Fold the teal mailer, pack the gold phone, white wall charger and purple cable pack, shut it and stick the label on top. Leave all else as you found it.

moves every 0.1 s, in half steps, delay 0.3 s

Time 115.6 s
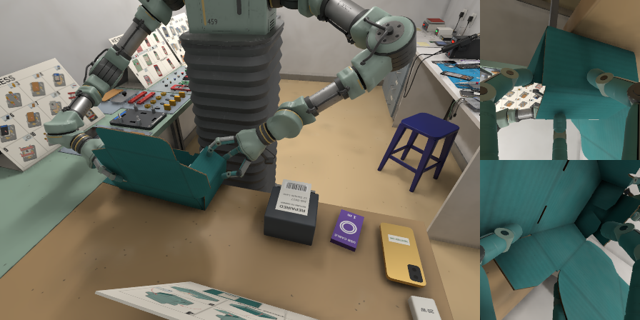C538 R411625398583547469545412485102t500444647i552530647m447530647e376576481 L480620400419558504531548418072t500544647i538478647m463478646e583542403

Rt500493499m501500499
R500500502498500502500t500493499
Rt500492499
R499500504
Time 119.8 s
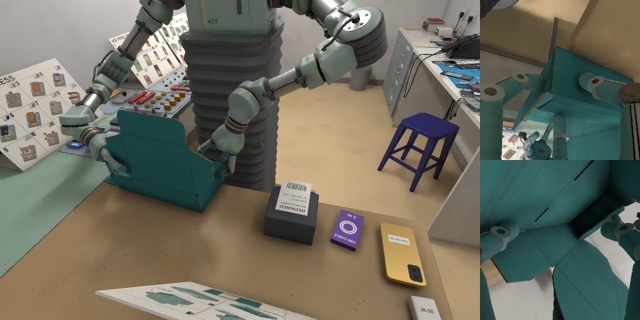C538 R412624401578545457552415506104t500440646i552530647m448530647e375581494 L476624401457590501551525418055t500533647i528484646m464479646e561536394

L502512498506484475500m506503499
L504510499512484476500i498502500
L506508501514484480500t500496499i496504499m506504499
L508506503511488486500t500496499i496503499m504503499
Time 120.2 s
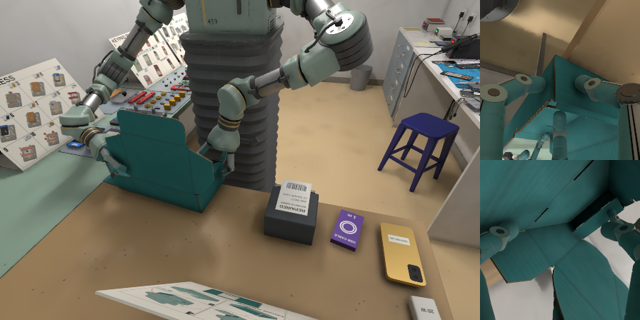C538 R412624401578545457552415506104t500440646i552530647m448530647e375581494 L476627401472596492562512422046t500528646i523486645m468481646e552537392

L510506504508490487500t500495499i495503499m505503499
Rt500490500 L510504504504490489500t500495499i494504499m506504499
L510504504502492488500i496503499
L509504506500494490500t500496499i494504498m508505498
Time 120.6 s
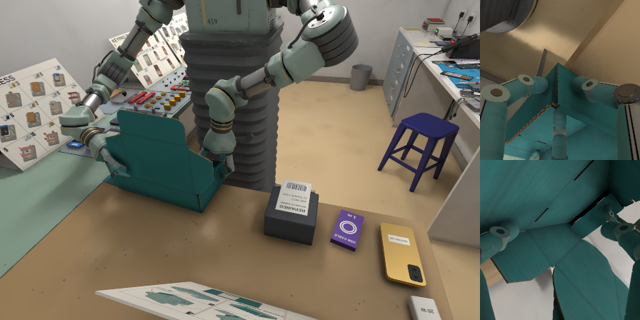C538 R412624401579545457552415506104t500440646i552530647m448530647e375581494 L477629401485599497570509429039t500525645i521488645m471483645e544534391

Rt500495500i498499500m501499500 L509502506498494489500t500495499i494504498m509506498
Rt500503500i493496500m507496500 L509500506498494489500t500495498i493504497m509506497
Rt500508500i488493500m512493500 L510500504497496491500t500494498i493504497m510507496
Rt500508500i489494500m512493500 L508500503499498494500t500493498i493505497m509507497
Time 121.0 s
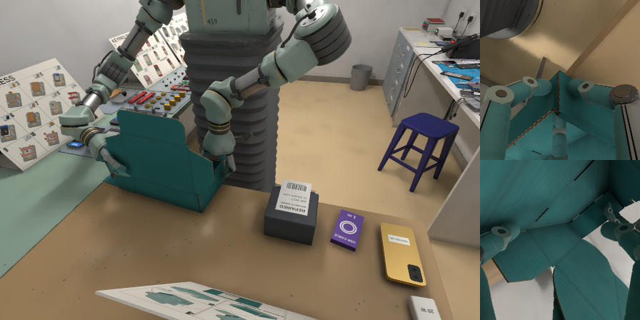C538 R412624401578545457552415506104t500440647i552530647m448530647e375581494 L478630402492600498574505433031t500520644i516490644m474484645e540533391

Rm508496500 Lt500495499i495503499m505504499
Rt500492500i510506500m490506500 Lt500494498i493504497m506505498
Rm487508500 Lt500492497i492505496m508506497
Rt500493499m489507499 Lt500491496i490506495m509508496
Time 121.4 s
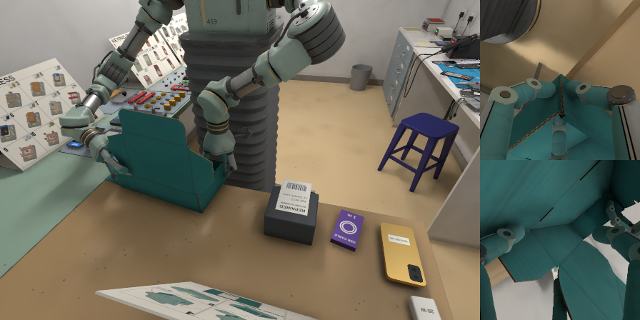C538 R412625401578545458552415506084t500448647i542524647m456525647e375581494 L480631402498600497576499436022t500517644i513493643m479487644e537532391

Rt500495499m497502499
Rt500494499m501499499 Lt500489495i491506495m510509495
Rm502499500 Lt500489496
Rt500493500 Lt500495498i496503498m505504498
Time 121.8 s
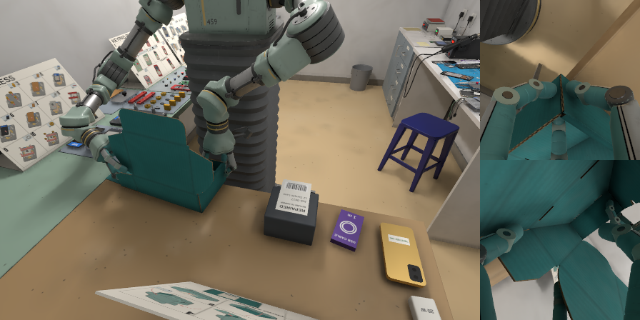C538 R412625402579545458552415506101t500444647i550529647m447531647e375581495 L480631402498600497576499436020t500516644i511494643m480486644e537532391

Rt500493500 Lt500501500i501500500m499500500
Rt500492499 Lt500502500i502499500m498499500
Rt500492499 Lt500503500i503498500m497499500
Rt500491499 Lt500504500i504498500m496499500
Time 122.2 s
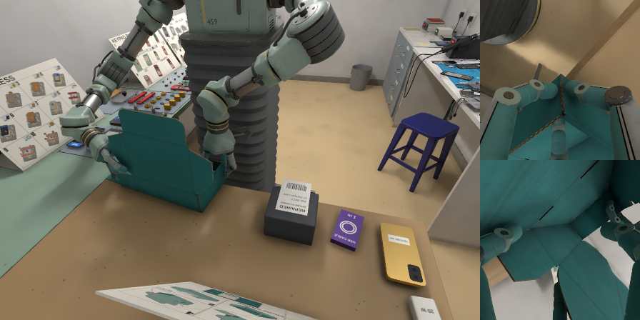C538 R412625402579545458552415506102t500443647i552530647m448530646e375581494 L480631402498600497576499435019t500516645i510494643m480486644e537532391

Lt500509501i510494502m493498501
Rt500491500 Lt500509501i511494503m491498502
Rt500490500 Lt500507501i510495503m490498502
R502502502 Lt500504501i506497502m491499502
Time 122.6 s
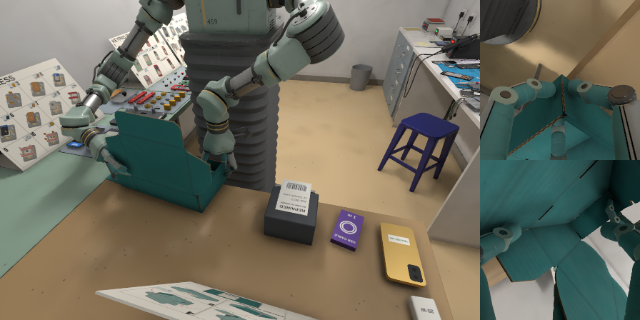C538 R412625402579545458552415506102t500443646i552530647m448530646e375581494 L480631403498600497576499436026t500520645i513492643m477484644e537532391

Rt500490499 Li504498501
L502498500
Rt500489499 Lt500501500m498502500
L500500500500502500500m500503500
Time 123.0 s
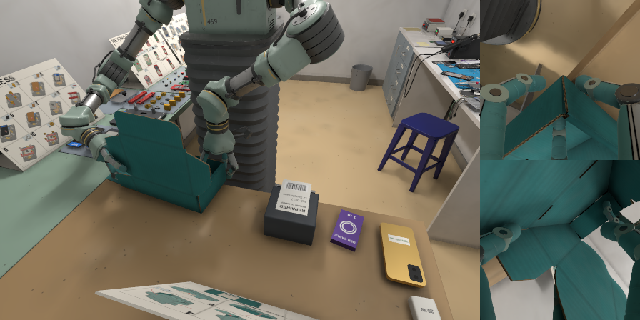C538 R412625402579545458552415506102t500442647i552530647m448530646e375581494 L480631403498600497576499436048t500529646i525486646m467480647e537532391

Rt500488499 L498506498500506498500
Rt500488498 L497512495502510498500m502503500
Rt500488498 L495516493502512498500
L495516495504512499500m503503499
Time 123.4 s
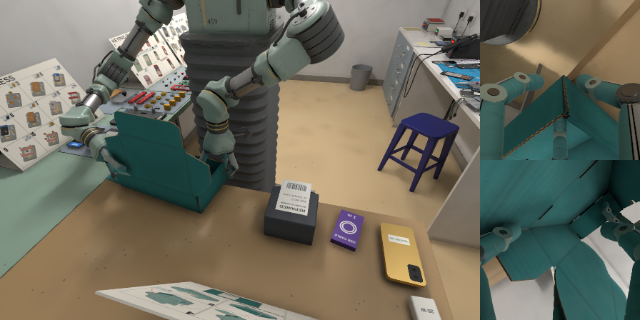C538 R412625402579545458552415506102t500442647i552530647m448530646e375581494 L480631402498600497576499435052t500531646i526485647m464480647e537532391

Rt500487499 L495514495502512498500
L496508497502508498500m503502499
hold
Rt500487498 L502500500
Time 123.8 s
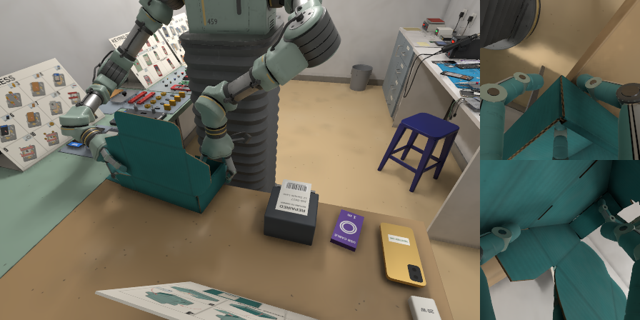C538 R412625402579545458552415506103t500441646i552530647m448530646e375581494 L479634401499600499571500430051t500531646i526485647m466481647e535534392

hold
hold
Rt500486498 Lt500495500i496502500m500499500
L504500503
L506500503t500495500i496502500
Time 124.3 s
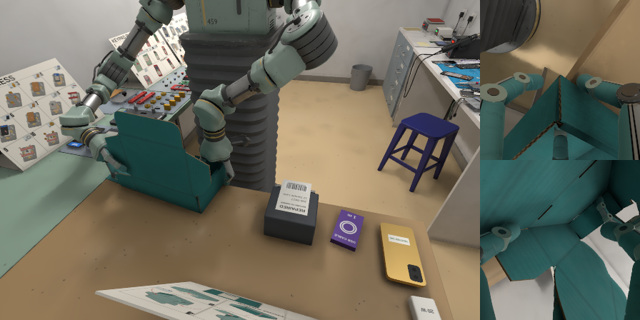C538 R412625402579545458552415506103t500441647i552530647m448530646e375581494 L478635401500600500569500427050t500531646i526485647m468482646e535535392

L508498503t500495500i496502500
L508498503t500496500i496502500m500500501
Rt500486498 L508498503t500495500i496503500
Rt500485498 L508498503t500496500i496503500m501500500
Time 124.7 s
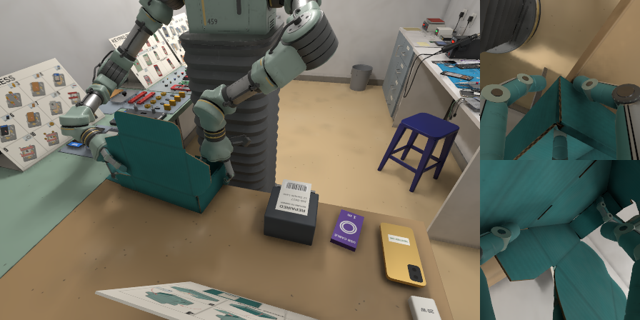C538 R412625402579545458552415506103t500441646i552530647m448530646e375581494 L478635401500600500569500427045t500526646i523487647m467481646e535535392

L508498503t500496500i496503500m501500500
Lt500495500i495502500
L506500503t500495500i495502500m501501499
Lt500501500i495502500
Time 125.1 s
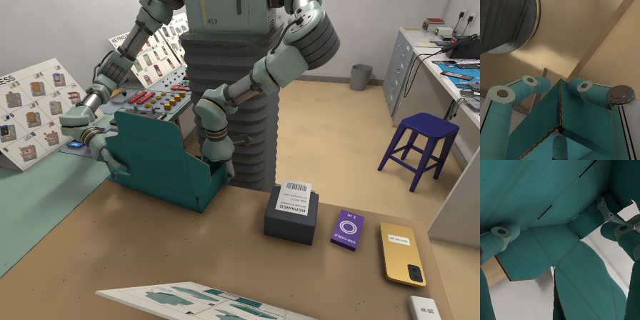C538 R412625402579545458552415506103t500441646i552530647m448530646e375581494 L479635401500600500569500427039t500520646i519490647m465480647e536535392

Lt500502500i495503500m501501500
L502498502i495503500m500501500
Rt500485499 Lt500499500i499501499m501501500
Lt500487494i486508490m516509495
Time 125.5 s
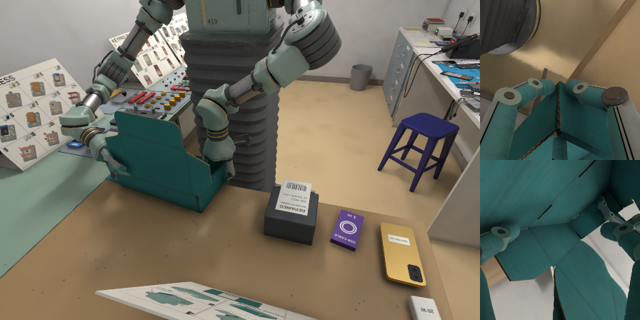C538 R412625401579545458552415506103t500441646i552530647m448530646e375581494 L480635402500600500569500427034t500516647i514492647m464479647e536535392

Rt500485498 Lt500477488i474515479m531518488
Lt500476485i471517475m533519485
Rt500485498 Lt500480488i477515481m519513492
Rt500485498 Lt500478486i476516478m520516490
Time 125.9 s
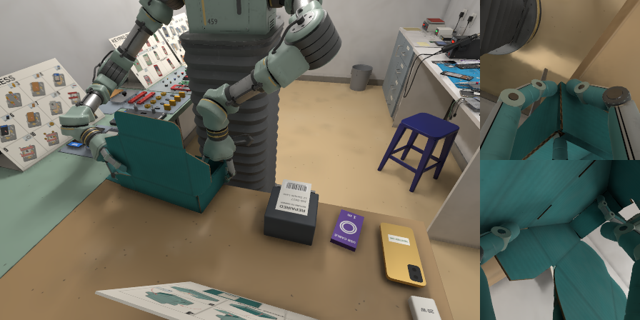C538 R412624402579545458552415506103t500440647i552530647m448530646e375581494 L480635402500600500569500427029t500516646i510494646m465480646e536535392

Lt500476485i474518476m520517489
Lt500475483i473519473m522517487
Lm521516488
Li473521473m519513489
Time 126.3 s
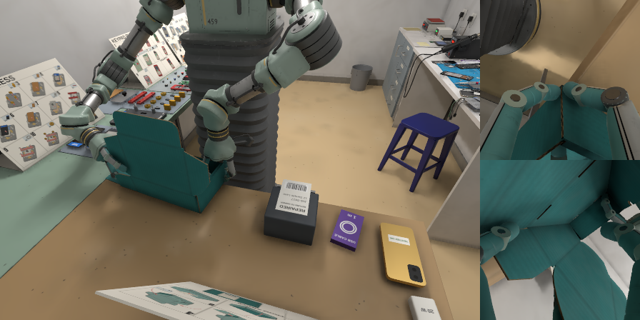C538 R412624401578545457552415506104t500440647i552530647m448530646e375581494 L480635402500600500569500427017t500513644i506496644m476484644e536535392

Lt501476484i474522473m518510490
Rt500485497
Lt501476485i475523474m517508491
L498496500501498504500t501476484i476523474
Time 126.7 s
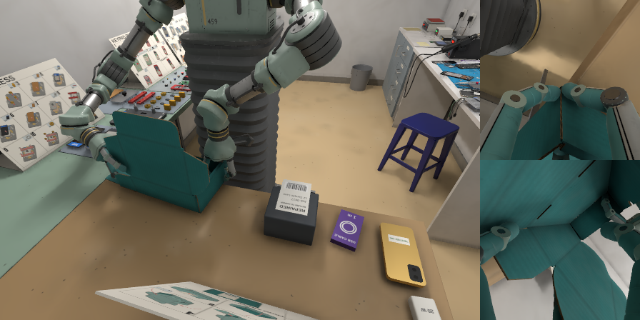C538 R412624401578545457552415506104t500440647i552530647m448530646e375581494 L481635402501600500569500427012t500511643i505495643m479490643e536535392

Rt500486498 L498496500503498509500
Rm500499500 L498496500504496511500t501476483i476524473m515508491
L500496500504494511500t501476483m513508492
L498496500504494511500t501475483i477524473m510508494
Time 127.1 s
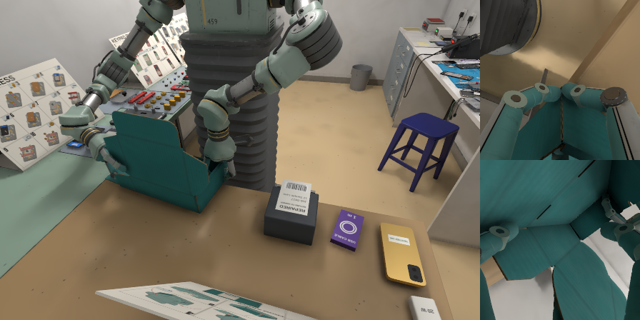C538 R412624401578545457552415506104t500439646i552530647m448530646e375581494 L481635402499600501569501427010t500511643i504496643m481489643e537535392

L498496500504496511500t502475483i477525473
Rt500487498m501500500 L498496500504496511500t502475482i477525472m508508494
L498496500504496511500t502475482m508508495
L498496502506494511500t502474482i476525472m507508495
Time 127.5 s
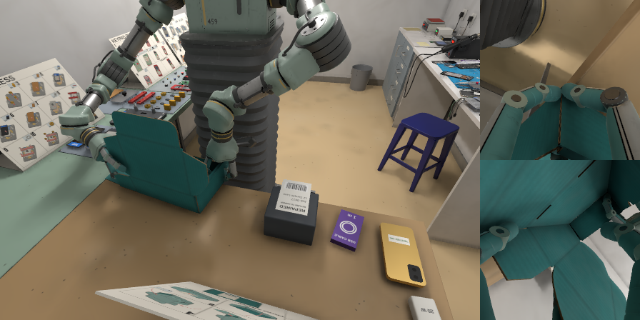C538 R412624401578545457552415506104t500439646i552530647m448529646e375581494 L481635402493600503571507429009t500511643i504496643m483488642e541537392

Rm501501501 L498496502507494509500t502475482
Rt500488499 L498496502505496507500t502475482i476525471
L498496500501498504500t502475482m506509495
Lt502475483m506509496
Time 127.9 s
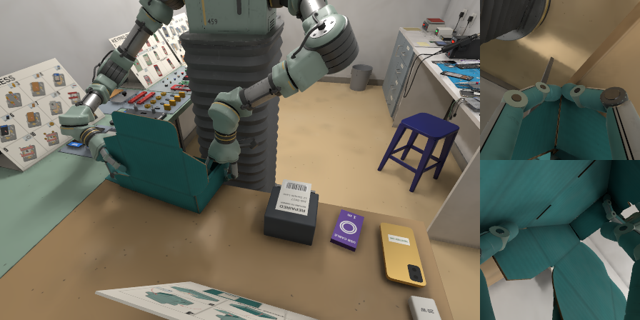C538 R412624401578545457552415506104t500439646i552530647m448529646e375581494 L481635401487599506572514432009t500511643i505497643m483488642e546538392

Rt500489499 Lt502475483m505509496
Lt503475482i476524471
Lt500477486i470508477m519519486
Rm500500499
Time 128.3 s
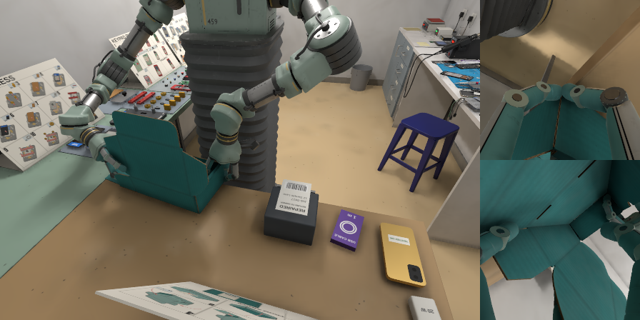C538 R411624401578545457553415506104t500439646i552530647m448530647e375581494 L481636401485599507572516432009t500509642i505503642m482487643e548539392

R505508505t500490499 L498496502i469509476
R505510505 L500496500t500476485i468512474m514513490
hold
R508510503t500490499 L502496498t500474483i467514472m516514488
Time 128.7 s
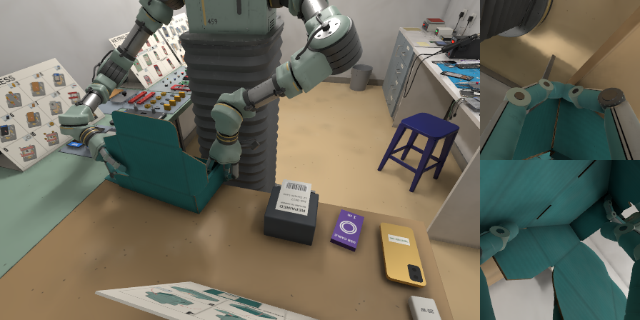C538 R411624401578546457553415506104t500439647i552530647m448530647e375580495 L481635401485599507572516433005t500509643i506502643m486491641e548539392

R508510503t500490499 L502496498i466515471
L504496499m516515487
L504498499
L504498499
hold
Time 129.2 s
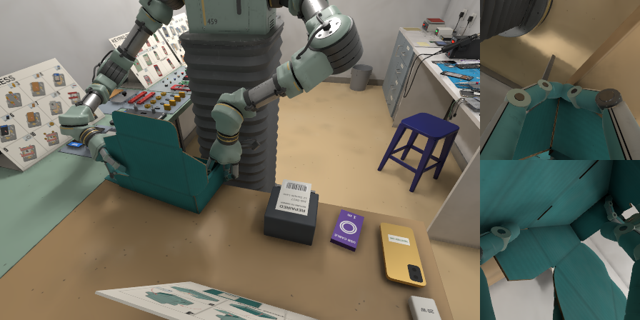C538 R411625401578546457553416506103t500441646i552530647m448530646e375581494 L481635401485599507572516433004t500507644i506501644m486490642e549538392

hold
R507508505 Lm517517486
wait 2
Li467515469
L502496500
Rt500488499 L504496501
L506496501
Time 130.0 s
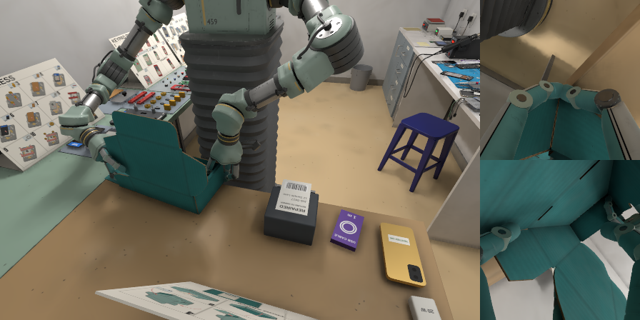C538 R411625401578546457553416506103t500441646i552530647m448530646e375581494 L481635401485599507572516433003t500506644i505501644m486490642e549538393

hold
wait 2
R500498502513506494500
R491486503524512490500 L502500500t500477484
R476474508528516489500
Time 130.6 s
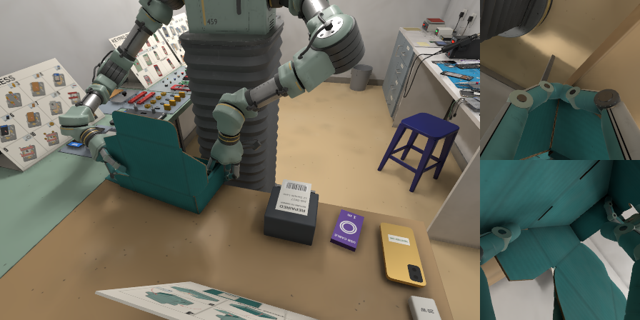C538 R411625401578546457553415506102t500441647i552530647m448530646e375581494 L482635401485599507572516433003t500506643i504501644m485489642e550538392

R461462514524514488500 L502500502
R447456524515510492500
R440454530t500506501
R442458533t500509501 Lt500479486i470514473m514515489
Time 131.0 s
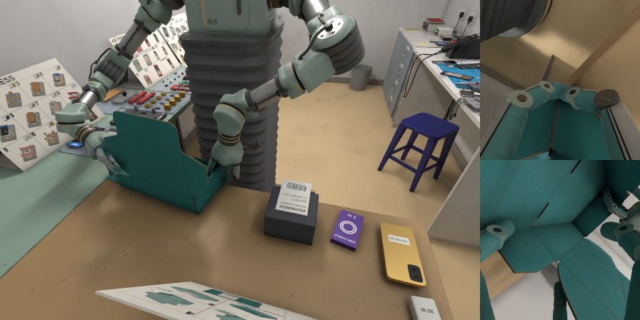C538 R408622402577547458548413491109t500432646i552530647m448530646e373578495 L482636400485599507572516433003t500506643i504501644m486489642e550539393

R451464526t500508501 Lt500484490i475512480m508511494
R469478515t500504500 Li475512480m509509494
R489488506t500502500
Lt500482490i473514479m512508493
